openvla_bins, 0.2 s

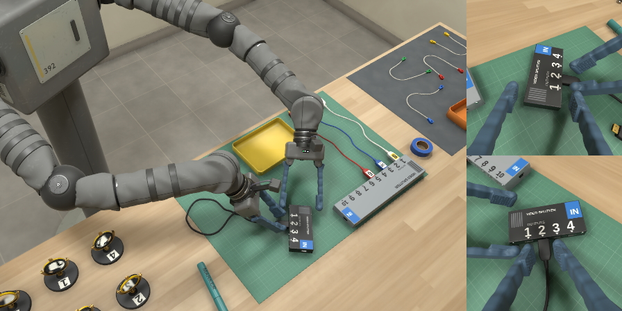R 117 168 1127, 60 53 60, -6 78 -62, 29. L 180 128 1157, -7 100 2, -100 -7 1, 80. Camera 1013, 2 -63 -78

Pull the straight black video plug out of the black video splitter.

130 129 130 128 128 128 59 128 130 130 129 130 129 165
